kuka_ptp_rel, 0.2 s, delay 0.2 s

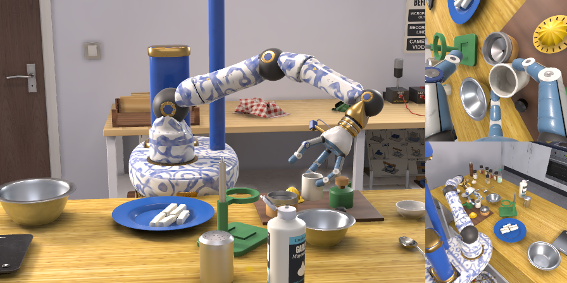R joints -80 62 -42 59 -1 93 -58, 410 360 115, 20 -67 -71, -19 68 -70, 79, tips 0 -66 149, 33 18 148, -34 18 148. Torso joints 580. Base. Camera 2168 -21 641, -97 7 -24, 7 100 -1

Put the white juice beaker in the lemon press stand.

PTP_REL {A1 3.14, A2 -1.45, A3 -0.39, A4 1.49, A5 -1.73, A6 -2.49, A7 -3.11}
GRIP(63.8)
